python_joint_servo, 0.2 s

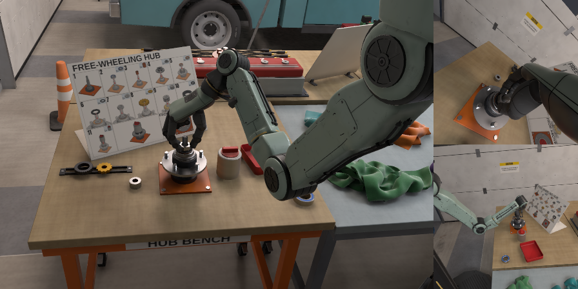R joints 19 24 94 36 -104 -62, 626 -61 128, 1 -1 -100, 56 83 0, 22, tips 20 35 148, 31 76 149, 7 77 149, -14 52 68. Torso joints 691. Camera -103 557 774, 58 -59 -56, -68 -73 7
arm.servo_j([0.334, 0.426, 1.636, 0.634, -1.808, -1.079])
arm.gripper.move(0.022)
arm.move_thumb(0.020, 0.035, 0.148)
arm.move_index(0.031, 0.076, 0.149)
arm.move_middle(0.007, 0.077, 0.149)
arm.move_ring(-0.014, 0.052, 0.068)
torso.move(0.691)

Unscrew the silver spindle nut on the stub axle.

arm.servo_j([0.337, 0.490, 1.528, 0.687, -1.892, -1.257])
arm.gripper.move(0.008)
arm.move_thumb(0.020, 0.038, 0.148)
arm.move_index(0.031, 0.075, 0.149)
arm.move_middle(0.007, 0.076, 0.149)
arm.move_ring(-0.014, 0.051, 0.068)
